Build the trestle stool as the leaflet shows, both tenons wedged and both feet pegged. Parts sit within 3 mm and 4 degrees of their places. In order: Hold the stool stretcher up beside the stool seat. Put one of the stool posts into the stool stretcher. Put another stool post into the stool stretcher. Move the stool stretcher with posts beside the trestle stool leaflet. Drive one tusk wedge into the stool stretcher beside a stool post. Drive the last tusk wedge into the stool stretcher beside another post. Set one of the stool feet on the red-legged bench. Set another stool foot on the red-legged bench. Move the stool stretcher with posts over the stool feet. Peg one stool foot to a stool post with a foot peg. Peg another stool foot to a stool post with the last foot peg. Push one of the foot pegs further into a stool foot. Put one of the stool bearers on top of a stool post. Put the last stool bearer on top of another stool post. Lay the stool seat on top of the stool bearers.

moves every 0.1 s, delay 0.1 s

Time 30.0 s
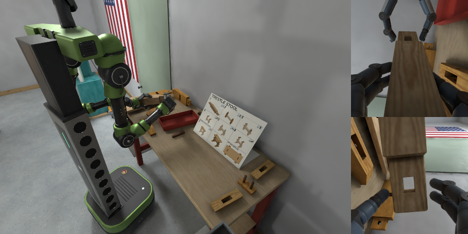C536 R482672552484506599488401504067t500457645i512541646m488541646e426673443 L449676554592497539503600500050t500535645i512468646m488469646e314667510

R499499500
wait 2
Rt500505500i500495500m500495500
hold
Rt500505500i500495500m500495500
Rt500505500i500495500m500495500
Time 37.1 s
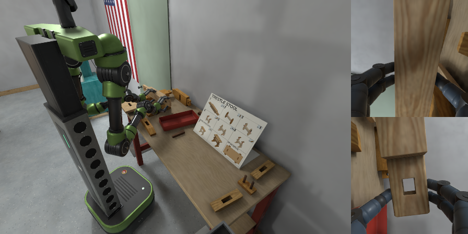C536 R483676545564499577497400501050t500467644i512533647m488534646e422668419 L455676578579498561503600501054t500544645i512472647m488473647e330671512

Lt500493500i500504499m500503499
Lt500480498i500511497m500510497
Rt500528492i500476493m500475493 Lt500469494i500519494m500518494
Lt500468492i500522493m500521493
Lt500468492i500523492m500523492
Li500524492
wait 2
Rt500514497i500488497m500487497
Rt500501500i500499500m500499500
Rt500499500i500502500m500501500
Rt500498500i500503500m500503500
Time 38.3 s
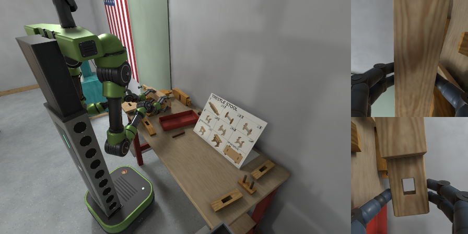C536 R483675545564499577497400501052t500465645i512534647m488534647e422668419 L455676578579498561503600501050t500541645i512474646m488475646e330671512

Rt500497500i500504500m500504500
Rt500493500i500508500m500508500
Rt500490500i500508500m500508500
Rt500492501
Rt500497501
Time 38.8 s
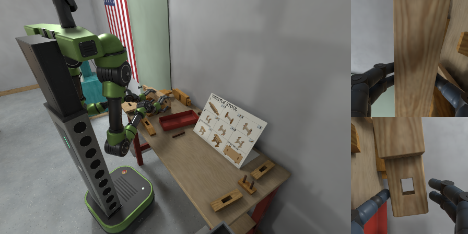C536 R483675545564499577498400500066t500458645i512541647m488541647e422668419 L454676578579498561502600500050t500541645i512474646m488475646e330671512

hold
Ri500501500
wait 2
R491499490t500492500i500509500m500509500
R483497480500501500500t500483500i500517500m500517500
R474484471501504503500t500479500i500521500m500520500
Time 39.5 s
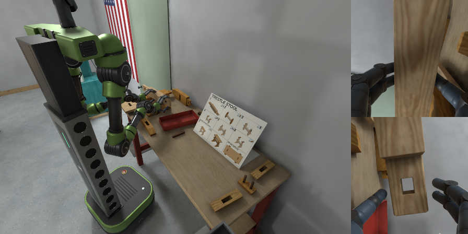C536 R482675543564499577498400500079t500452646i512547647m488548647e422668419 L455676578579498561502600501050t500541645i512474646m488475646e330671512

R470467469502508506500t500484500i500516500m500516500
R471447481507514513500
R476434497512519519500
R481431518517523525500
R485436535520525529500i500501500
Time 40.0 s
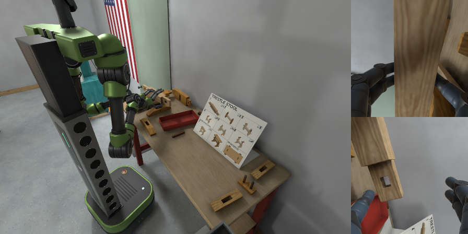C536 R471657537577504564515402488117t500432646i512566647m488567647e430669419 L455676578579498561502600501050t500541645i512474646m488475646e330671512

R487447550521525533500
R489457559520525535500 L498497501
R491467566518524536500 L491492506502501500500
R494477570516523538500 L481484513504501500500
R496488574513522539500 L467473524507502500500
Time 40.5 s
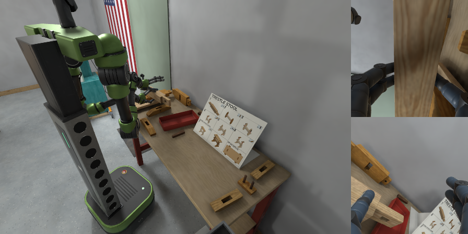C536 R469642557588525541543421456118t500432646i512567647m488567647e430672457 L453675579579497561502600501050t500541645i512474646m488475646e330671512

R498499576510522540500 L457463533509502501500
R500512575506521541500 L448457539511502501500
R501525573503520542500 L444453543512502502500
R500538568499519543500 L442453546511501502500
R497549563497519544500 L442452548510501503500
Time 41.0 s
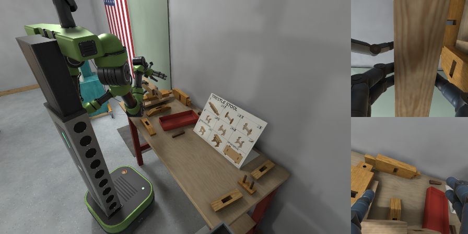C536 R469646587573565521559456432118t500432646i512567647m488567647e433660495 L436661594581492558501599513050t500541645i512474646m488475646e328670504

R491557556495518544500 L443452549508500504500
R484562551494518544500 L444452551507500505500
R476560544495518542500 L448450553504500505500
R471555539496517539500 L453448556502501504500
R471544530497515533500 L461445558500502504500
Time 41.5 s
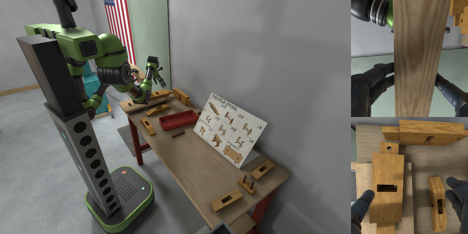C536 R462671610523597502555489417118t500432646i512567647m488567647e443644514 L413641618582491556495597522050t500541645i512474646m488475646e344673512

R476532522499512525500 L467442560498502503500
R484519512500508516500 L473439560497499501500
R491510505 L479436558496494499500
L487436552497483493500
L497437546500472487500
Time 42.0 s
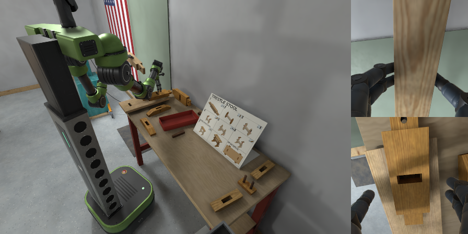C536 R455679616501600500547499412118t500432646i512567647m488567647e445640517 L404621640582495557493598519050t500541645i512474646m488475646e350670542

L510444540504465482500
L520450536507464480500
L524461528508470482500
L522471520508477485500
L515482511506486490500
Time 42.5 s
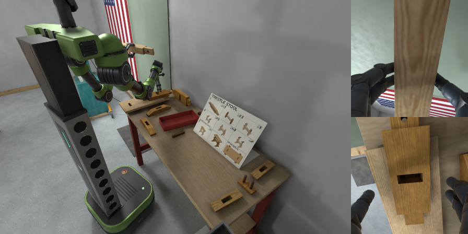C536 R455680616500600500547500411118t500432646i512567647m488567647e445640517 L408601657548478585506597522050t500541645i512474646m488475646e360664555

hold
L504495500502497498500
hold
hold
L501498498
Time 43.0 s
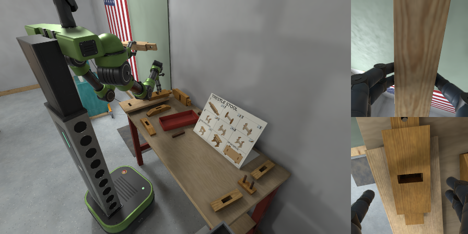C536 R455680616500600500547500412118t500432646i512567647m488567647e445640517 L411598659538472588510596526050t500541645i512474646m488475646e364664555

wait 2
L500498497
R501498498
L501497497
hold
R500499498
L500498498
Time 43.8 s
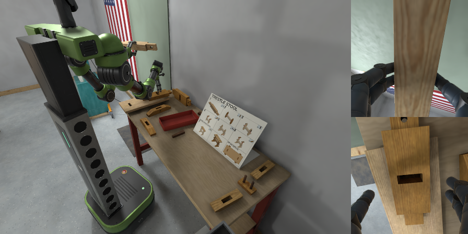C536 R455680616500600500547500411118t500432646i512567647m488567647e445640517 L411598659539472588510596526050t500541645i512474646m488475646e364664555

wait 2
R501508498t500504500i500496500m500496500
R501517498
R502525497i500496500m500496500
R501528497500499500500t500503500i500496500m500496500
R501527498i500498500m500498500
